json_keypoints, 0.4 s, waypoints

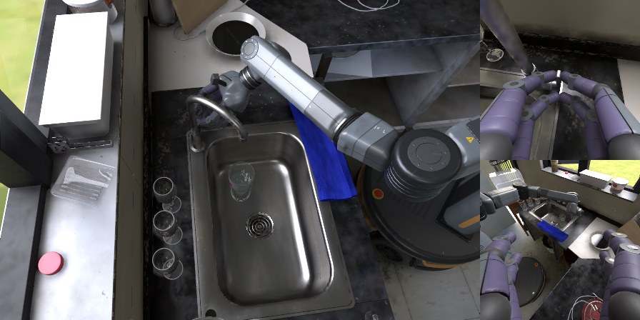R 532 -92 1242, 2 83 -56, 100 -3 -1, 151, tips 22 -87 176, 22 87 176, -22 87 176, -22 -87 176. L 760 569 770, 44 59 -67, 80 -60 0, 3, tips 21 8 176, 22 -14 175, -22 -7 175, -22 7 175. Camera 346 944 1590, 26 -37 -89, -79 -61 2
{"right": {"points": [528.9, -190.9, 1309.7, 446.0, -88.8, 1243.0, 617.2, -94.7, 1241.2], "thumb": [22.1, -87.4, 176.0], "index": [22.1, 87.2, 176.1], "middle": [-22.1, 87.2, 176.1], "ring": [-22.1, -87.2, 176.1]}, "left": {"points": [706.5, 497.5, 850.2, 769.0, 561.9, 769.6, 750.8, 575.6, 769.7], "thumb": [20.5, 8.1, 176.4], "index": [22.1, -13.9, 175.2], "middle": [-22.1, -7.1, 175.1], "ring": [-22.1, 6.9, 175.0]}}

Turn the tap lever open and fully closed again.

{"right": {"points": [529.1, -190.1, 1309.6, 446.2, -88.1, 1243.0, 617.4, -93.9, 1241.1]}, "left": {"points": [684.4, 477.0, 864.2, 751.5, 538.2, 783.8, 723.2, 559.2, 783.8], "thumb": [21.0, 18.3, 175.7], "index": [22.1, -23.0, 175.0], "middle": [-22.1, -16.4, 174.7], "ring": [-22.1, 16.2, 174.7]}}
